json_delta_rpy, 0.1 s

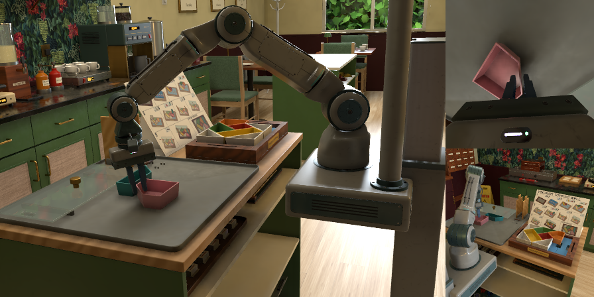R 548 311 49, -8 -8 -99, 69 71 -11, 16. Base. Camera -136 1302 493, 38 -88 -28, -92 -39 -4

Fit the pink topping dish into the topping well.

{"arm": {"position": {"x": -0.3, "y": 0.7, "z": -1.3}}}
